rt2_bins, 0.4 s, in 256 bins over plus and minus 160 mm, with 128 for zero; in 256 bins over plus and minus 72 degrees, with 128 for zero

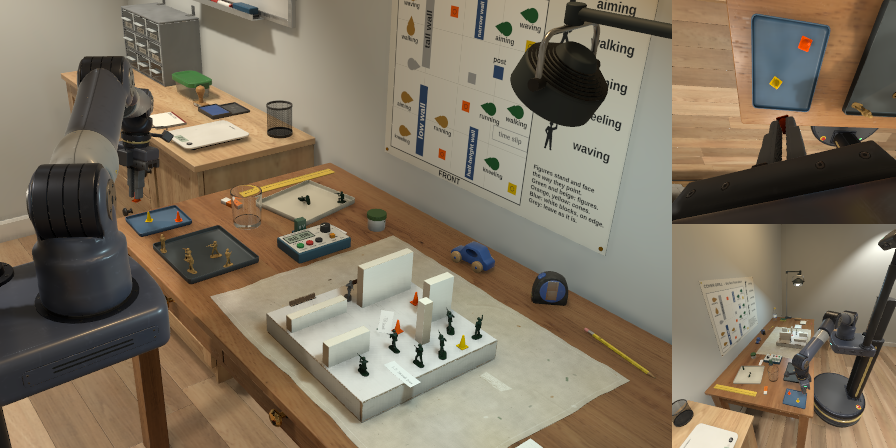R 373 555 95, -14 -6 -99, 35 -94 1, 9. Base. Camera -243 -1059 861, 54 71 -45, 80 -60 2

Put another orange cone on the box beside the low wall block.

0 128 123 137 128 128 126 239 128 128 128
